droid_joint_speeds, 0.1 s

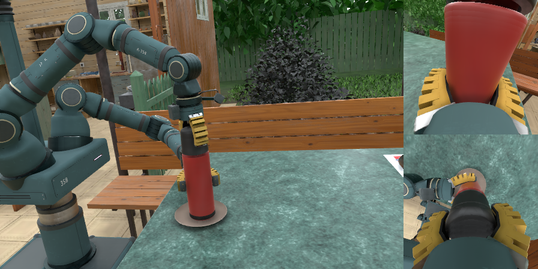R joints -44 61 -65 82 36 64 124, 625 -129 235, 1 0 -100, 61 -80 1, 68. L joints 38 106 70 88 -26 11 87, 626 -133 107, 35 -93 -5, -94 -35 -1, 68. Torso joints 100. Camera 848 -947 496, -23 93 -28, 97 21 -10

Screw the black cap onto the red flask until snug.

[0.00, 0.03, -0.02, -0.02, 0.03, 0.01, 0.11, 0.41, 0.00, 0.00, 0.00, -0.01, 0.00, 0.01, 0.00, 0.33, 0.000]
